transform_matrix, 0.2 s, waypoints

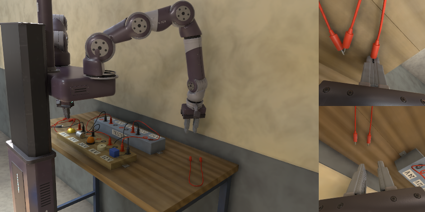R 397 -375 963, 19 21 -96, -83 56 -4, 27. L 267 506 834, 15 8 -99, -51 86 0, 2. Base. Camera -512 -1049 1348, 70 67 -25, 70 -71 5
right matrix: -0.528 -0.828 0.188 0.397 -0.803 0.559 0.207 -0.375 -0.277 -0.042 -0.960 0.963; gripper: 0.027
left matrix: -0.848 -0.509 0.149 0.267 -0.502 0.861 0.084 0.506 -0.171 -0.004 -0.985 0.834; gripper: 0.002
base: 0.000 0.000 0.000

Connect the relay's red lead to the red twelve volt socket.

right matrix: -0.601 -0.751 0.273 0.405 -0.708 0.659 0.253 -0.408 -0.370 -0.041 -0.928 0.935
left matrix: -0.848 -0.509 0.149 0.267 -0.502 0.861 0.083 0.506 -0.171 -0.004 -0.985 0.834; gripper: 0.000
